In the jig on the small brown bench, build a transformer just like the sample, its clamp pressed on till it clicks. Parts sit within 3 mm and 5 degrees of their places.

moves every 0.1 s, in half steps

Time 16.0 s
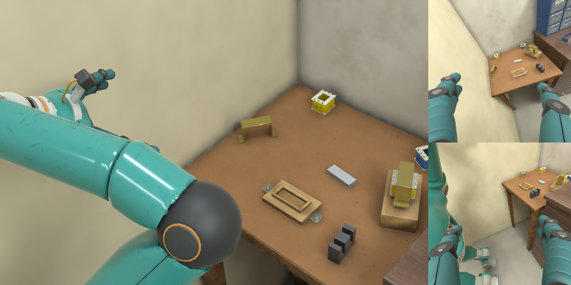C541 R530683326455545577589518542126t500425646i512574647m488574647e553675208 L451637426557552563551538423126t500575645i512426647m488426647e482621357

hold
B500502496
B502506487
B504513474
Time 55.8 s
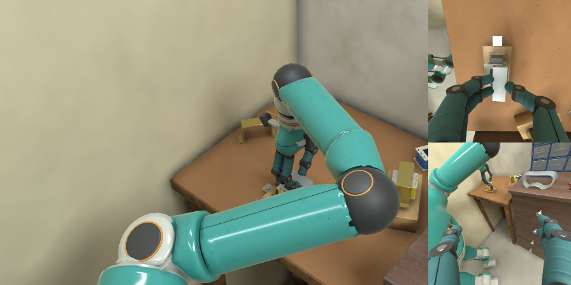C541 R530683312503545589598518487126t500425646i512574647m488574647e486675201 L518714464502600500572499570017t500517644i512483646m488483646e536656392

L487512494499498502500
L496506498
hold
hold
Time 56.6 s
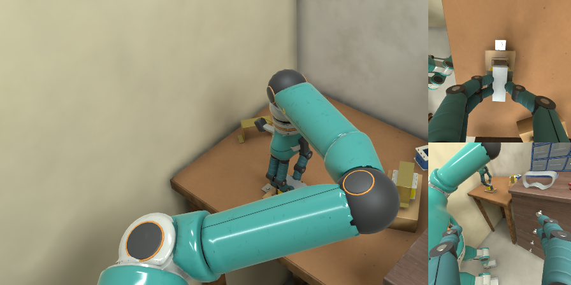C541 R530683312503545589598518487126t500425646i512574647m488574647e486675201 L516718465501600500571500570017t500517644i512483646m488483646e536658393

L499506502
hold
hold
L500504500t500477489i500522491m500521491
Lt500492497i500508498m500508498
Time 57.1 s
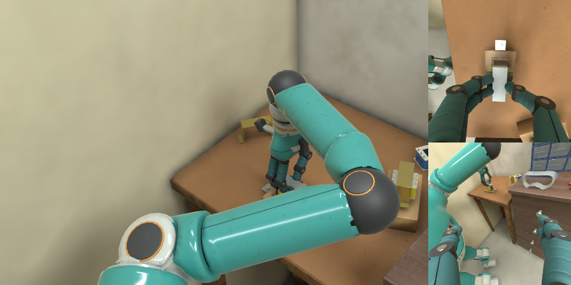C541 R530683312503545589598518487126t500425646i512574647m488574647e486675201 L515718465501600500571500570017t500517644i512483646m488483646e536658394

Lt500501500i500499500m500499500
Lt500502500i500498500m500498500
Lt500502500i500497500m500496500
Lt500503500i500496500m500496500
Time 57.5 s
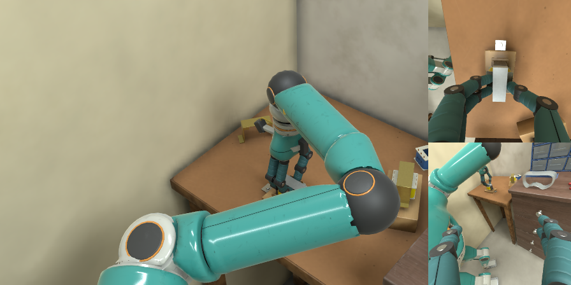C541 R530683312503545589598518487126t500425646i512574647m488574647e486675201 L515718465501600500571500570024t500521645i512481646m488480646e536658394

Lt500505500i500494500m500496500
Li500493500m500497500
Lt500502501i500493501
Lt500501501i500494501m500497501
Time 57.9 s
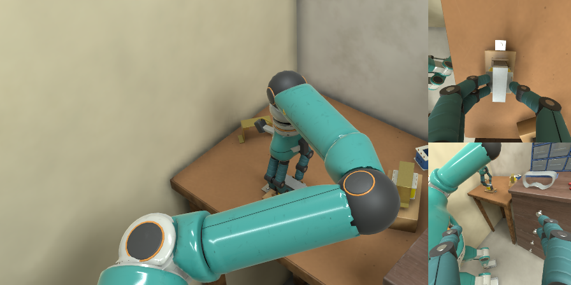C541 R530683312503545589598518487126t500425646i512574647m488574647e486675201 L515718465501600500571500570032t500525645i512476646m488477646e536658394

hold
Li500496501
Li500499501
Li500502500m500497501
Li500503500
L500500500t500504500i500498500m500492501
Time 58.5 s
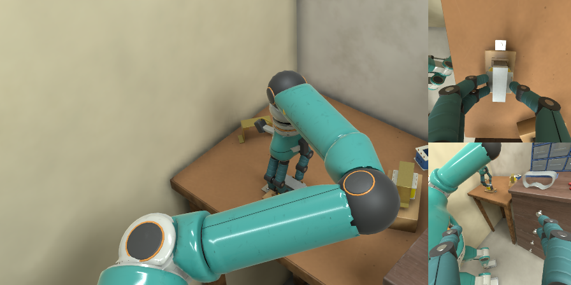C541 R530683312503545589598518487126t500425646i512574647m488574647e486675201 L515718465501600500571500570034t500526646i512474647m488476646e536658394

L500490500t500513500i500489500m500482501
L498480504t500521500i500481500m500472500
L493470525504508502500t500522500i500478500
L487468551508516506500m500488499
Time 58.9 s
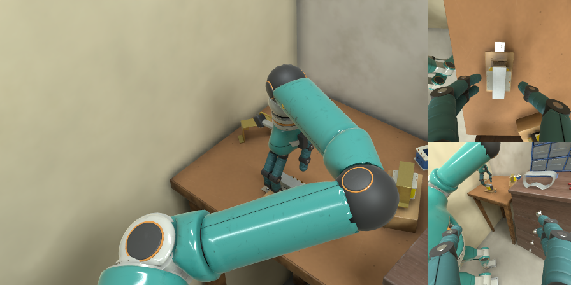C541 R530683312503545589598518487126t500425646i512574647m488574647e486675201 L515714467500600501573499569073t500545646i512457647m488452647e536656395

L481476573510522507500e493488552
L477486586511528510500e491490562
L474492592514530509500e490496564
L474496592516530508500e489502561
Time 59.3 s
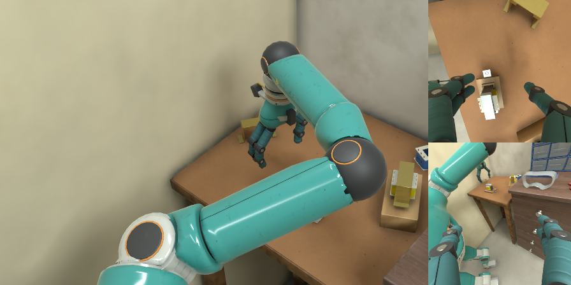C541 R530683312504545589598517487126t500425646i512574647m488574647e486675201 L511711482495600508583500556086t500552646i512449647m488449647e534654408

L474498592516530508500e487504560
L474502592516530508500e484506561
L474506592515530505500e482504558
L474512587516528503500e480506557
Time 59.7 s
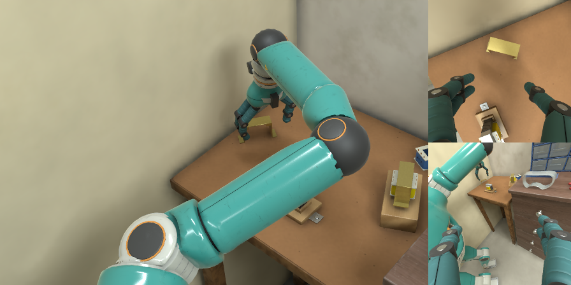C541 R530683312503545589598518487126t500425646i512574647m488574647e486675201 L505711503492598520594500535086t500552646i512449647m488449647e530655422

L478514580516526503500e482508549
L481518568514522502500e481506546
L488520545509514500500
L493518525506508501500
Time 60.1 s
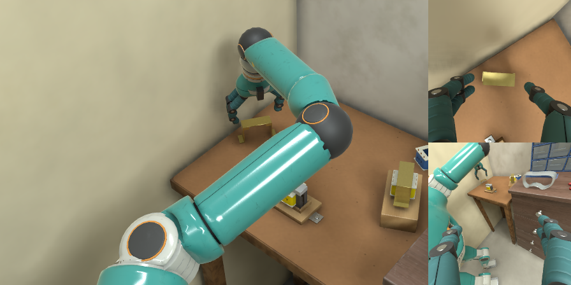C541 R530682312504545589598517487126t500425646i512574647m488574647e486675201 L500714520495595531599499517086t500552646i512449647m488449647e526657432

L498510508
hold
hold
L500500500
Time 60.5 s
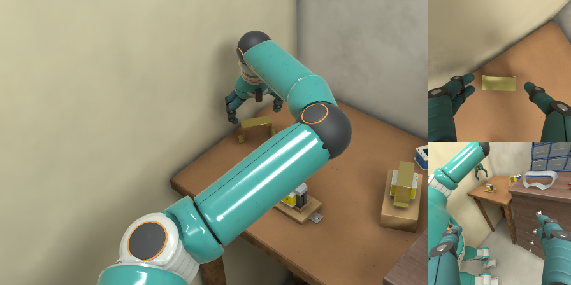C541 R530683312503545589598518487126t500425646i512574647m488574647e486675201 L500716521495595532599500515086t500552646i512449647m488449647e526657432

L500502500
L501512498500498500500
L499524497
L501534498
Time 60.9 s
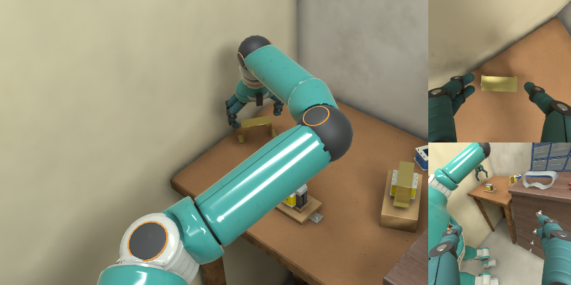C541 R530683312503545589598518487126t500425646i512574647m488574647e486675201 L500719521495595532599500516086t500552646i512449647m488449647e527659432

L500538500
L500532500
L500522500
L501512498
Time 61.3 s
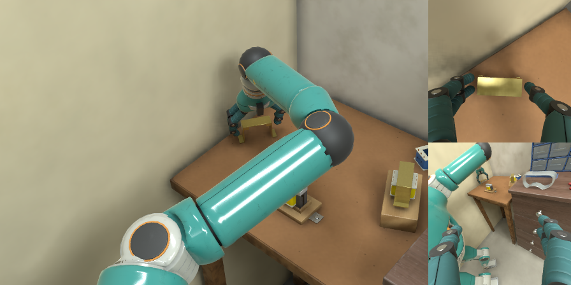C541 R530683312503545589598518487126t500425646i512574647m488574647e486675201 L500725521495595532599500516086t500552646i512449647m488449647e528662432

hold
L500500500
hold
Lt500495500i500503500m500504500
Lt500494500i500504500m500505500
Lm500505500
Lt500498500i500504500m500505500
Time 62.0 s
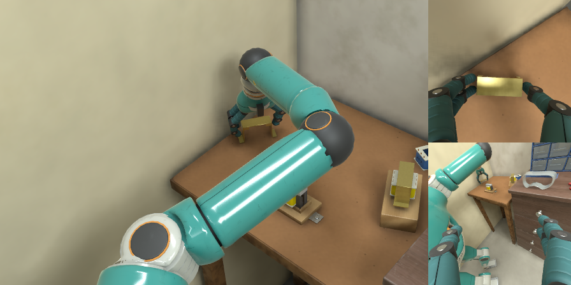C541 R530683312503545589598518487126t500425646i512574647m488574647e486675201 L500726521495595532599500516079t500547646i512452647m488452647e528662432

Li500504500m500505500
Lt500499500i500504500m500505500
Lt500498500i500504500m500505500
Lt500497500i500504500m500505500
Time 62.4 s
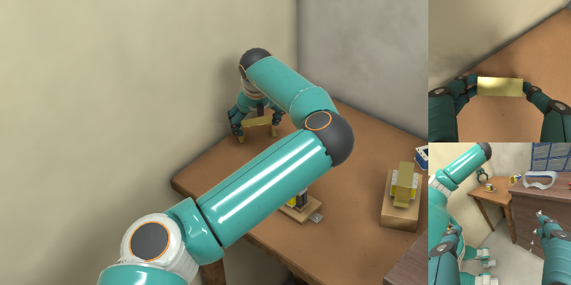C541 R530683312503545589598518487126t500425646i512574647m488574647e486675201 L500726521495595532599500516073t500546646i512456647m488457647e528662432

Lt500497500i500504500m500505500
Lt500501500i500505500m500500499
Li500505500m500499500
Lt500494499i500504499m500505499
Lt500477497i500514498m500516499
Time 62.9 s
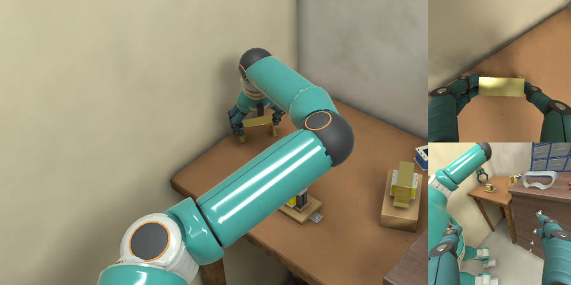C541 R530683312503545589598518487126t500425646i512574647m488574647e486675201 L500726521495595532599500516067t500545645i512461647m488461646e528662432

Lt500464491i500524495m500526495
L500498500t500461489i500528493m500529493
L500488500t500461488i500531492m500531492
L500478500m500532492
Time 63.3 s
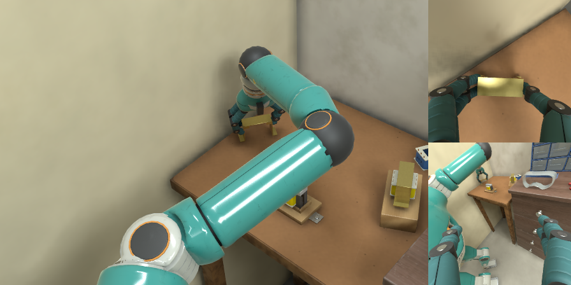C541 R530683312503545589598518487126t500425646i512574647m488574647e486675201 L500724521495595532599500516064t500542645i512461647m488461646e528662432

L500474500
L500474500e496484500
L500484500e496486500
hold
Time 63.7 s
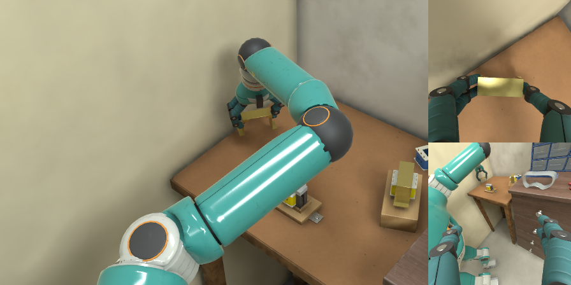C541 R530683312503545589598518487126t500425646i512574647m488574647e486675201 L500720521495595532599500516064t500542645i512461647m488461646e527659432

L500500500
hold
L500498500
L501488498
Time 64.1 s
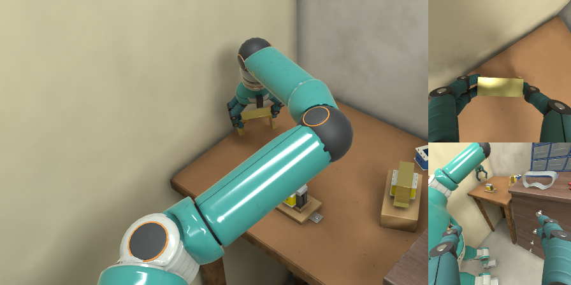C541 R530683312503545589598518487126t500425646i512574647m488574647e486675201 L500719521495595532599500516064t500542645i512461647m488461646e527659432

L502474492500502500500
L506458474500512500500
L508448455500522500500
L512450437500530500500
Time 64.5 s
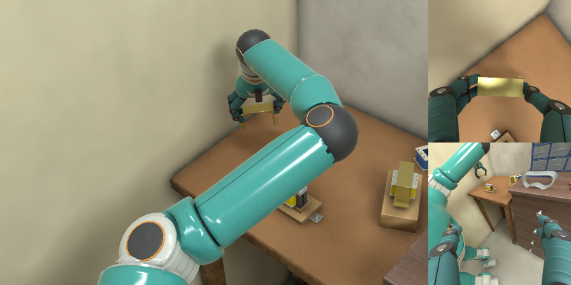C541 R530683312503545589598518487126t500425646i512574647m488574647e486675201 L501710514499594533600499505064t500542645i512461647m488461646e528654427

L514460427500534500500e506452435
L517470422500536500500e505454429
L517478422500536500500e502460430
L519486423499538502500
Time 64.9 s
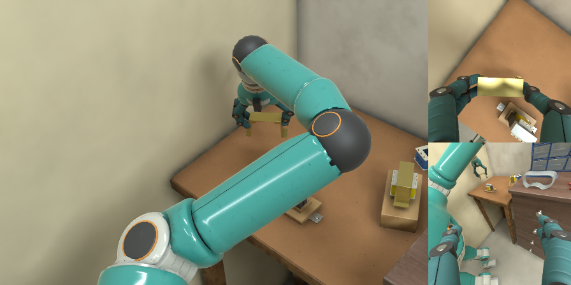C541 R530683312503545589598518487126t500425646i512574647m488574647e486675201 L505704497508594532597499478064t500542645i512461647m488461646e529645411

L518490424499538502500
L516492424500536500500
L516494424500536500500
L517500422497536501500e489476435
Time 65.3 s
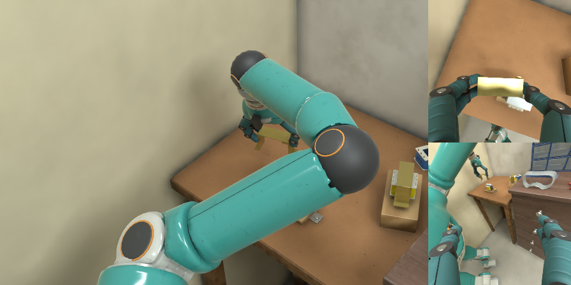C541 R530683312503545589598518487126t500425646i512574647m488574647e486675201 L509703480517594529587500451064t500542645i512461647m488461646e528640397

L518504424497536501500e485476438
L515508430500534500500
L514512438500530500500
L510516456500520500500
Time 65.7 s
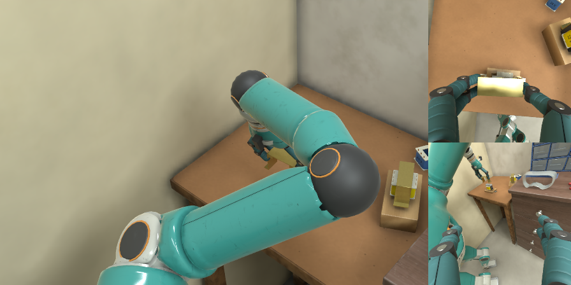C541 R530683312503545589598518487126t500425646i512574647m488574647e486675201 L512705465523594524573500432064t500542645i512461647m488461646e526636384

L506518474498512499500
L502510490
hold
L500500500499500502500
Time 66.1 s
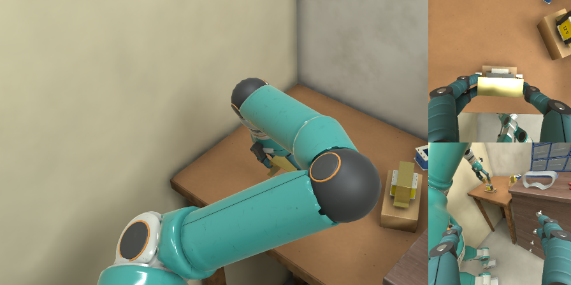C541 R530683312503545589598517487126t500425646i512574647m488574647e486675201 L513707463524594523571499430064t500542645i512461647m488461646e525637382

hold
L502502501
L506506505
L511510510
